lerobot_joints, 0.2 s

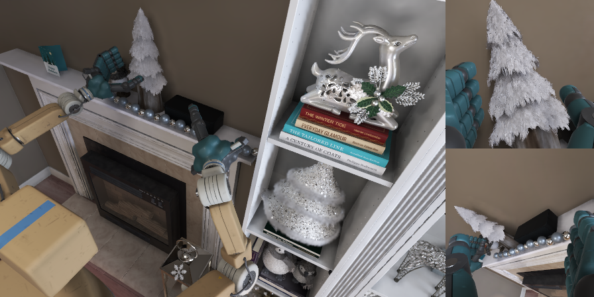R joints 72 22 116 -135 88 -21, 579 -1 1545, 74 67 -9, 38 -52 -76, 156, tips 0 -96 181, 43 93 184, 14 93 184, -14 93 184, -43 93 184. L joints 18 96 93 -90 -2 -100, 650 544 1544, 94 -14 31, -5 -96 -28, 130, tips 0 79 181, 43 -77 184, 14 -77 184, -14 -77 184, -43 -77 184. Torso joints 575. Camera 13 -455 2107, 61 44 -66, 63 -77 8
{"right_j1.pos": 71.8, "right_j2.pos": 21.7, "right_j3.pos": 116.3, "right_j4.pos": -134.8, "right_j5.pos": 87.5, "right_j6.pos": -20.8, "right_grip.pos": 100, "right_thumb_x.pos": 0.0, "right_thumb_y.pos": -96.0, "right_thumb_z.pos": 180.6, "right_index_x.pos": 42.7, "right_index_y.pos": 93.0, "right_index_z.pos": 183.6, "right_middle_x.pos": 14.2, "right_middle_y.pos": 93.0, "right_middle_z.pos": 183.6, "right_ring_x.pos": -14.2, "right_ring_y.pos": 93.0, "right_ring_z.pos": 183.6, "right_little_x.pos": -42.7, "right_little_y.pos": 93.0, "right_little_z.pos": 183.6, "left_j1.pos": 18.0, "left_j2.pos": 96.3, "left_j3.pos": 92.6, "left_j4.pos": -89.7, "left_j5.pos": -2.1, "left_j6.pos": -99.6, "left_grip.pos": 83, "left_thumb_x.pos": 0.0, "left_thumb_y.pos": 79.0, "left_thumb_z.pos": 180.9, "left_index_x.pos": 42.7, "left_index_y.pos": -76.6, "left_index_z.pos": 183.5, "left_middle_x.pos": 14.2, "left_middle_y.pos": -76.6, "left_middle_z.pos": 183.5, "left_ring_x.pos": -14.2, "left_ring_y.pos": -76.6, "left_ring_z.pos": 183.5, "left_little_x.pos": -42.7, "left_little_y.pos": -76.6, "left_little_z.pos": 183.5, "t1.pos": 575.3}

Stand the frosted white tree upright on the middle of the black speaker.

{"right_j1.pos": 71.8, "right_j2.pos": 21.7, "right_j3.pos": 116.3, "right_j4.pos": -134.8, "right_j5.pos": 87.5, "right_j6.pos": -20.8, "right_grip.pos": 100, "right_thumb_x.pos": 0.0, "right_thumb_y.pos": -95.8, "right_thumb_z.pos": 180.6, "right_index_x.pos": 42.7, "right_index_y.pos": 92.8, "right_index_z.pos": 183.7, "right_middle_x.pos": 14.2, "right_middle_y.pos": 92.8, "right_middle_z.pos": 183.7, "right_ring_x.pos": -14.2, "right_ring_y.pos": 92.8, "right_ring_z.pos": 183.7, "right_little_x.pos": -42.7, "right_little_y.pos": 93.4, "right_little_z.pos": 183.3, "left_j1.pos": 24.1, "left_j2.pos": 95.4, "left_j3.pos": 91.1, "left_j4.pos": -85.7, "left_j5.pos": 9.0, "left_j6.pos": -102.6, "left_grip.pos": 83, "left_thumb_x.pos": 0.0, "left_thumb_y.pos": 79.6, "left_thumb_z.pos": 179.9, "left_index_x.pos": 42.7, "left_index_y.pos": -76.7, "left_index_z.pos": 183.6, "left_middle_x.pos": 14.2, "left_middle_y.pos": -76.7, "left_middle_z.pos": 183.6, "left_ring_x.pos": -14.2, "left_ring_y.pos": -76.7, "left_ring_z.pos": 183.6, "left_little_x.pos": -42.7, "left_little_y.pos": -76.7, "left_little_z.pos": 183.6, "t1.pos": 575.3}
